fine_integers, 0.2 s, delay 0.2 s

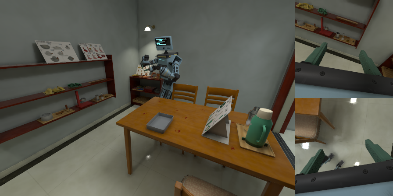R 438 -5 1138, 27 36 -89, 79 -61 0, 102. L 553 223 1143, 69 -68 -26, -70 -71 -1, 80. Base. Camera 1386 1941 1413, -42 -84 -36, -89 45 -1
43843,-458,113814,-25736,-12712,-6095,10200,55257,22324,114294,20128,-8380,15560,8000,0,0,0

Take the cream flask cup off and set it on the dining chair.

43867,-451,113803,-25744,-12713,-6084,10200,55258,22362,114259,20126,-8377,15559,8000,-2684,2767,-685
